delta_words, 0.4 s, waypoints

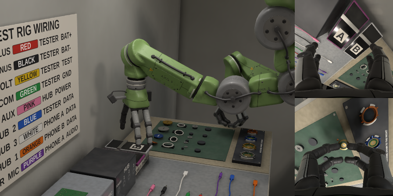R 333 563 1518, -1 100 0, 78 1 -63, 14, tips 18 -15 131, 18 15 131, -18 9 128, -18 -9 128. L -27 479 1218, 0 100 1, -37 -1 93, 126, tips 18 74 147, 18 -74 147, -18 -74 147, -18 74 147. Base. Camera 1412, 1 29 96, 100 -2 0

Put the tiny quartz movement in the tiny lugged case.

R right 71 down 9 away 15 cw 23 tipright 1 close 14t500504498i500493497m500500500r500500500 L right 0 tipaway 0
